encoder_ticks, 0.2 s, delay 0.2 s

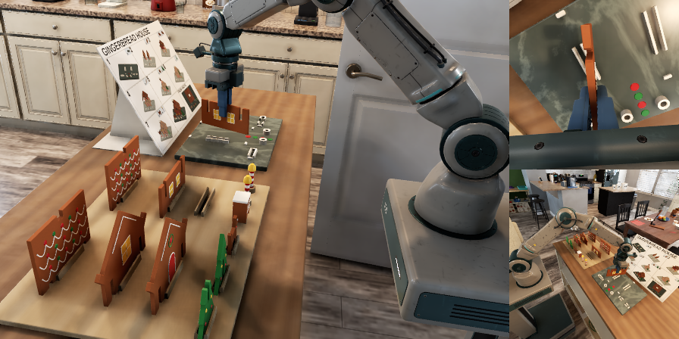R joints 16 45 -23 77 18 63 -19, 586 -299 101, -2 1 -100, -38 -93 0, 6. Torso joints 524. Base. Camera 363 773 513, 11 -88 -47, -99 -15 6
2228,2562,1784,2919,2253,2769,1829,6,524,0,0,2048

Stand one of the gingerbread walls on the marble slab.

2355,2663,1835,2711,2217,2858,1609,0,524,0,0,2048
